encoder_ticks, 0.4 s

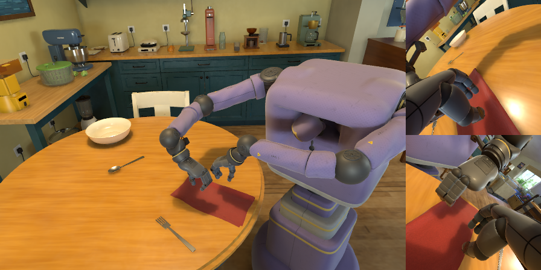R joints 78 41 -70 72 109 -82 -77, 554 -236 85, -1 0 -100, -22 97 0, 28, tips 17 19 106, 26 62 106, 7 62 106. L joints 86 -9 -91 73 73 -51 7, 455 -201 82, 0 1 -100, -23 97 1, 29, tips 17 -18 105, 26 -62 106, 7 -62 106. Torso joints 270. Camera 1027 313 699, -59 -64 -49, -72 69 -4
2937,2510,1257,2862,3289,1115,1170,28,17,19,106,26,62,106,7,62,106,3030,1949,1011,2880,2880,1471,2128,29,17,-18,105,26,-62,106,7,-62,106,270

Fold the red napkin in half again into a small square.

2882,2479,1247,2863,3250,1177,1165,28,17,19,105,26,62,107,7,63,106,2969,1876,993,2737,2873,1517,2052,29,17,-18,105,26,-62,106,7,-62,106,270
